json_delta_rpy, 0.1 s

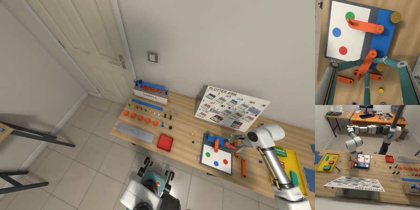R 587 -393 877, -9 1 -100, 98 -15 -9, 32, tips 0 -18 201, 22 11 199, -22 11 199. Base. Camera 235 22 1683, 44 24 -87, 47 -88 -1

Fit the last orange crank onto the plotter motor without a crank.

{"arm": {"position": {"x": -0.1, "y": 0.0, "z": -2.4}, "grip": 0.10}}
